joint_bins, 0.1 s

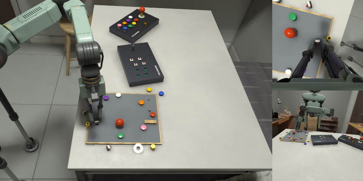R joints -44 100 80 123 75 78 2, 607 -191 52, 3 -26 -97, -99 -14 0, 19. Torso joints 575. Camera 649 -707 789, 13 64 -76, 99 -11 7

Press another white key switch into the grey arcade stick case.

128 128 129 129 130 127 126 40 128
